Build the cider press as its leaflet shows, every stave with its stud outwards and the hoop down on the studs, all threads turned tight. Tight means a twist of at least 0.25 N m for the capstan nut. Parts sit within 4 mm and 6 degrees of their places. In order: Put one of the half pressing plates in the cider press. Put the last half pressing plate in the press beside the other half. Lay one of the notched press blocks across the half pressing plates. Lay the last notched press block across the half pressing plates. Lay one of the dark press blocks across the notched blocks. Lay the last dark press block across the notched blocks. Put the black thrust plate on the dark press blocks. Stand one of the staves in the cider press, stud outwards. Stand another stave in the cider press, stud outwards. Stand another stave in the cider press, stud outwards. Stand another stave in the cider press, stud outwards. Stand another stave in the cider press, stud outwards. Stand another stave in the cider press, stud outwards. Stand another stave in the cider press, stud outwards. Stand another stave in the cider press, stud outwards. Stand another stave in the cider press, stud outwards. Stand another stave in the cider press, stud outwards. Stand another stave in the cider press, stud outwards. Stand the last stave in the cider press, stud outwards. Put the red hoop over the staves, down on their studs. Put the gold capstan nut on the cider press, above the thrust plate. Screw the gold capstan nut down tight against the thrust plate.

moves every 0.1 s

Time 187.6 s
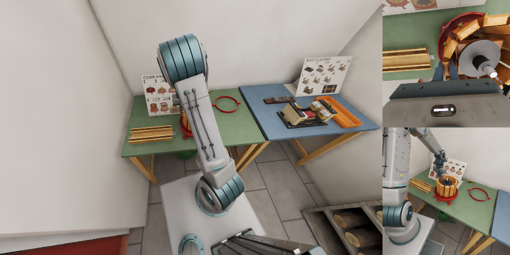C553 R487652394500600500599500511013e495539325

R500501500500500500512
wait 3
R500500500
hold
hold
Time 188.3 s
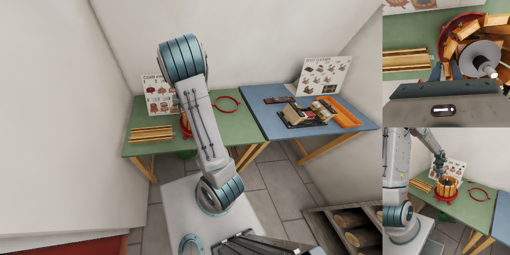C553 R487653394500600500599500511025e495539325

R500486500
R501472501
R507460507e506490487
R515460516500499500500
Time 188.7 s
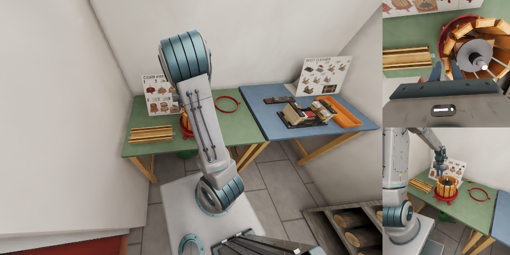C553 R488643395500600500599500511025e496536322

R527471530499493500500
R538485542499485499507
R545500549500475499500
R545509551500467500500
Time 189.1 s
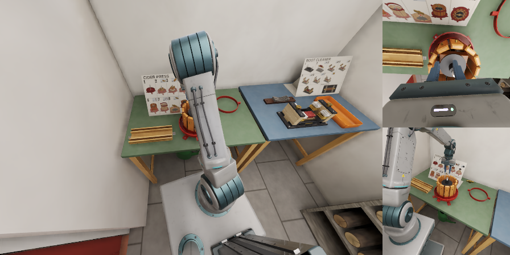C553 R502636410500600499595500531032e502540330

R546515549500463500500
R547519548500463500500
R547522546501463500500
R547525544501462500500
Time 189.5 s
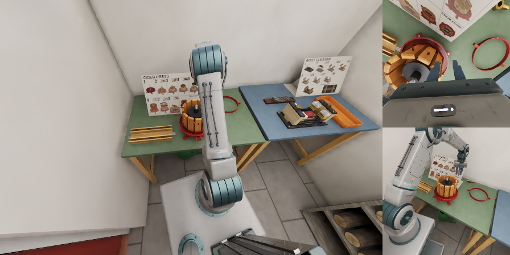C553 R521643429500600499568501574032e513552348

R547529543501462500500
R545533540500463500500
R541541536500463500500
R535548531501464500500
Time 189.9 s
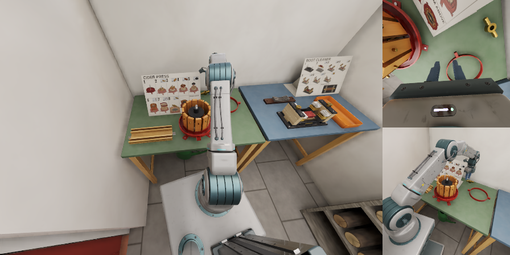C553 R539656445499600498521502598032e528573362

R526555523501471500500
R517556515501480499500
R508547508501489499500
R502533504
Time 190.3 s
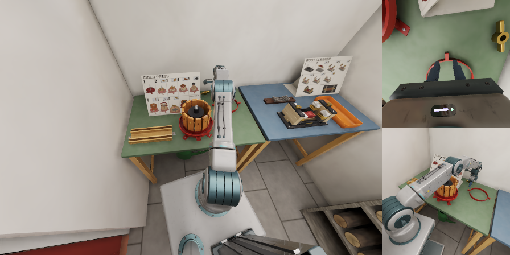C553 R547677452500600499490501600032e535593369

R500516501
R500506500
hold
R500500500
R500501500
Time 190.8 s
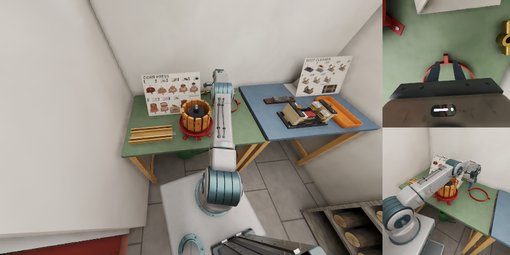C553 R548681453500600500490500599032e535595370

R500509500
R500517499500499501500
R500521499
R500519499
